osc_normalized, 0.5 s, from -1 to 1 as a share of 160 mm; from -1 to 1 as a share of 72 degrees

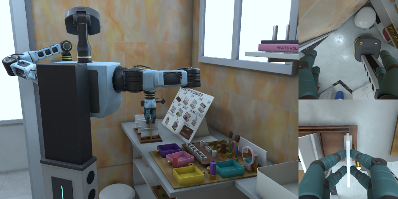R 403 -177 122, 0 0 -100, -83 -55 1, 0, tips 19 -8 130, 19 8 131, -19 8 131, -19 -8 131. L 353 336 329, 0 0 -100, 0 -100 0, 112, tips 19 66 131, 19 -66 131, -19 -66 131, -19 66 131. Base. Camera -952 -696 568, 91 35 -21, 36 -93 -1

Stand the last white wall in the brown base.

[0.008, -0.006, -0.067, 0.000, 0.001, 0.007, 1.00, 0.000, 0.000, 0.000, 0.000, 0.000, 0.000, 0.000, 0.000, 0.000, 0.000, 0.000, 0.000, 0.000, 0.000, 0.000, 0.000, 0.000, 0.000, -1.00, 0.000, 0.000, 0.000, 0.000, 0.000, 0.000, 0.000, 0.000, 0.000, 0.000, 0.000, 0.000, 0.000, 0.000, 0.000]
